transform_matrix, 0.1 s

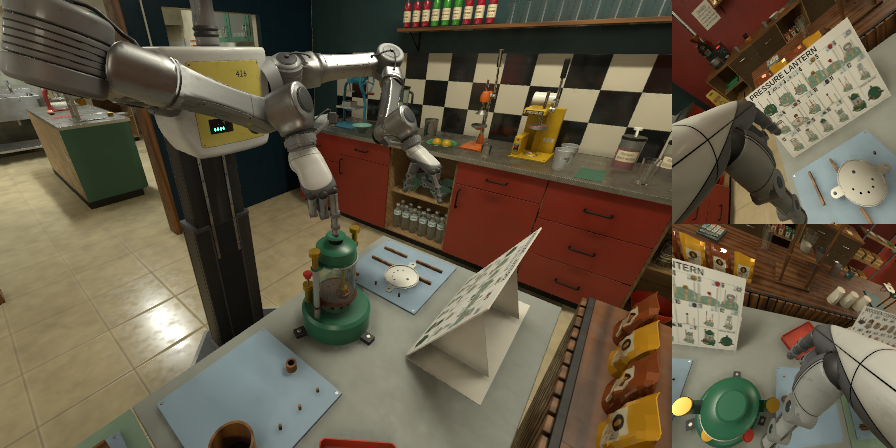R 543 -59 381, -15 22 -96, 88 -40 -23, 74, tips 9 -10 133, 17 112 134, 6 47 81, -10 43 71. L 569 351 301, 0 0 -100, -100 -1 0, 74, tips 9 10 133, 17 -112 134, 7 -47 80, -11 -43 72. Base. Camera 980 -506 700, -59 65 -48, 74 67 0
right matrix: 0.441 0.884 -0.154 0.543 0.888 -0.404 0.220 -0.059 0.132 -0.234 -0.963 0.381; gripper: 0.074; thumb: 0.009 -0.010 0.133; index: 0.017 0.112 0.134; middle: 0.006 0.047 0.081; ring: -0.010 0.043 0.071
left matrix: 0.012 -1.000 -0.002 0.569 -1.000 -0.012 0.000 0.351 0.000 0.002 -1.000 0.301; gripper: 0.074; thumb: 0.009 0.010 0.133; index: 0.017 -0.112 0.134; middle: 0.007 -0.047 0.080; ring: -0.011 -0.043 0.072
base: 0.000 0.000 0.000

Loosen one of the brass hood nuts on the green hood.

right matrix: 0.568 0.814 -0.121 0.535 0.822 -0.551 0.146 -0.062 0.053 -0.182 -0.982 0.370; ring: -0.010 0.043 0.072
left matrix: 0.012 -1.000 -0.003 0.569 -1.000 -0.012 0.000 0.351 0.000 0.003 -1.000 0.301; index: 0.017 -0.112 0.135; middle: 0.007 -0.047 0.081; ring: -0.011 -0.044 0.072
